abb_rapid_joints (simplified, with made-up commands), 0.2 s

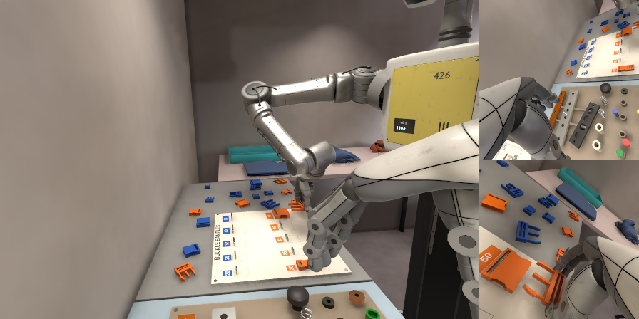R joints 79 46 -111 124 -101 91 24, 326 -247 846, 0 0 -100, -28 -96 0, 51, tips 13 17 134, 26 84 135, 8 85 135, -12 46 60. L joints 60 85 -54 111 109 -56 -24, 602 344 1066, 0 0 -100, -50 86 0, 104, tips 9 10 133, 25 -112 135, 6 -113 135, -11 -113 131. Torso joints 751. Base. Camera 789 488 1224, -29 -93 -23, -95 30 -4
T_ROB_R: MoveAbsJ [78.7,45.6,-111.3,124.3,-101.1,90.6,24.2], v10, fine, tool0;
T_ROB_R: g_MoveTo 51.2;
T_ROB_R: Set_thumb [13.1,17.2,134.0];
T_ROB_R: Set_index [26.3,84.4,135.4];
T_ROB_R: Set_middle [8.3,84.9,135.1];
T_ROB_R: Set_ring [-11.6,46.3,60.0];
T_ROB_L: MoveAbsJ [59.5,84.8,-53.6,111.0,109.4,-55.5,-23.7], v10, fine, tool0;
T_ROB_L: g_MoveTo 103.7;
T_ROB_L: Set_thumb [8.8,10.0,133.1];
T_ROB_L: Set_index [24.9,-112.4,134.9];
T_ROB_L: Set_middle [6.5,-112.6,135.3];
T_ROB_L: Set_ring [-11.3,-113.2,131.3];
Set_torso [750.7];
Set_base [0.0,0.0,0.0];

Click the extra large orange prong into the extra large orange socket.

T_ROB_R: MoveAbsJ [78.4,44.6,-111.7,124.3,-102.0,90.9,23.9], v30, fine, tool0;
T_ROB_R: g_MoveTo 36.7;
T_ROB_R: Set_thumb [17.1,63.3,117.9];
T_ROB_R: Set_index [23.7,58.8,129.4];
T_ROB_R: Set_middle [6.8,60.9,127.9];
Set_base [0.1,0.0,0.0];
